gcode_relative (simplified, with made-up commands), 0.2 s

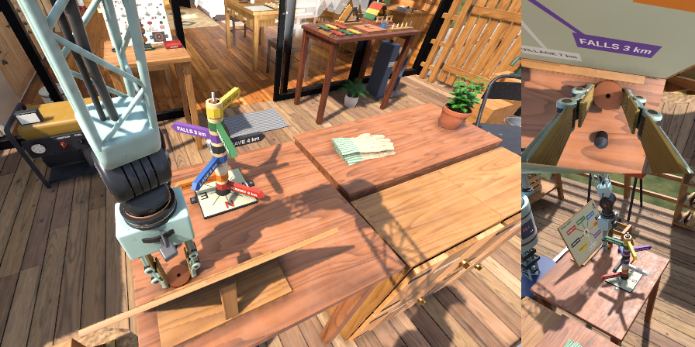R 686 197 27, 0 0 -100, -1 100 0, 54. Base. Camera 350 144 617, 66 -32 -68, -41 -91 3

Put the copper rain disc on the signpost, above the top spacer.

G91 G1 X-0.2 Y-0.1 Z15.6 A0.0 B0.0 C0.0 S44.9
